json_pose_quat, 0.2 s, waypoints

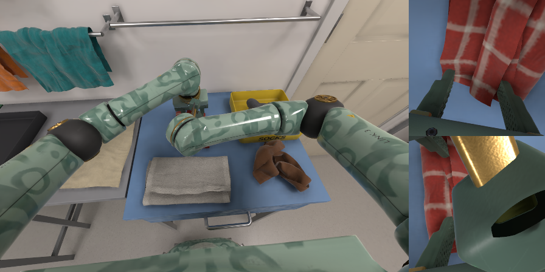R 481 5 837, 55 -3 -84, 1 -100 4, 55. L 587 0 836, 24 -5 -97, -1 100 -6, 54. Base. Head -5 55. Camera 172 -6 1282, 57 -5 -82, -9 -100 0
{"right": {"position": [0.481, 0.005, 0.837], "rotation": [0.019, 0.958, 0.010, 0.286], "gripper": 0.055}, "left": {"position": [0.587, 0.000, 0.836], "rotation": [0.122, -0.007, 0.992, -0.027], "gripper": 0.054}, "base": [0.000, 0.000, 0.000], "head": [-0.087, 0.961]}

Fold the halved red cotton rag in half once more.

{"right": {"position": [0.481, -0.003, 0.836], "rotation": [0.045, 0.958, 0.013, 0.283]}, "left": {"position": [0.588, -0.007, 0.835], "rotation": [0.123, -0.010, 0.991, -0.050]}}
